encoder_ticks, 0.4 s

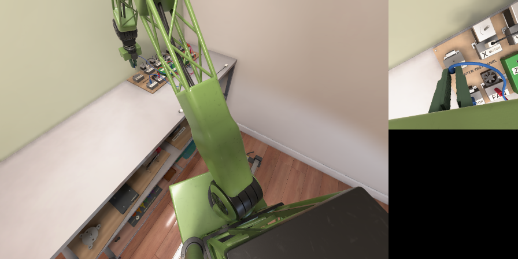R joints -15 39 93 5 31 -12, 940 247 110, 28 12 -95, 40 -92 0, 11. Torso joints 542. Base. Head -20 55. Camera 8 171 632, 53 -19 -82, -34 -94 0
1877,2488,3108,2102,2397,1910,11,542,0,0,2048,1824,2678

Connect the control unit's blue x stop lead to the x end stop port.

1893,2504,3163,2374,2260,1538,0,543,0,0,2048,1825,2678
